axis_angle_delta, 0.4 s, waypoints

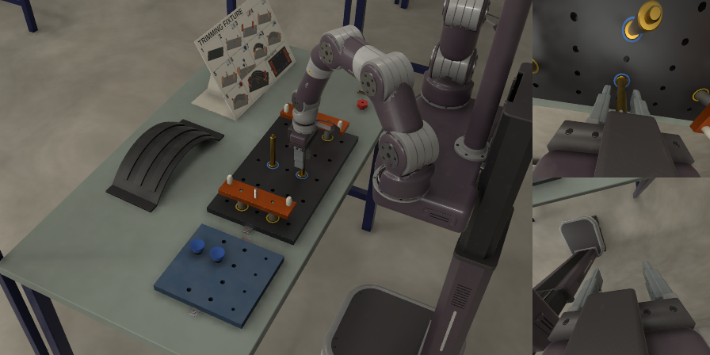R 76 -442 301, 0 -1 -100, 0 -100 1, 74. L 399 -29 86, 0 0 -100, 0 -100 0, 38. Base. Camera -126 1232 1320, 33 -64 -69, -89 -46 0

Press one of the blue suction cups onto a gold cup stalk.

right position: -0.1 0.1 0.0; rotation: 0.47 -0.42 -0.77 0.4
left position: 0.0 0.0 6.1; rotation: -0.11 -0.31 -0.94 0.4
base: 0.0 -0.1 0.0
